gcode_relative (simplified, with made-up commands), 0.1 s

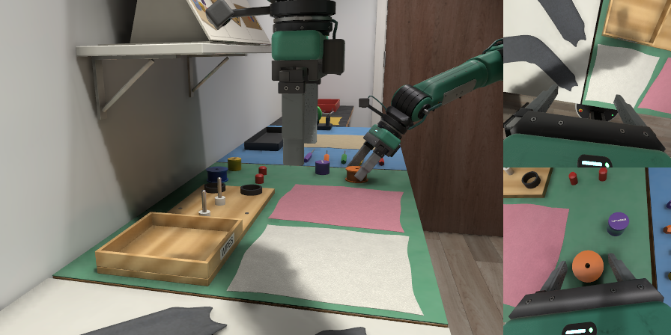R 508 -375 26, 59 16 -79, 25 -97 -1, 81. L 560 241 214, 0 0 -100, 0 -100 0, 110. Base. Camera 490 748 313, 24 -94 -24, -97 -24 -2

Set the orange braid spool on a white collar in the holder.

G4 P0
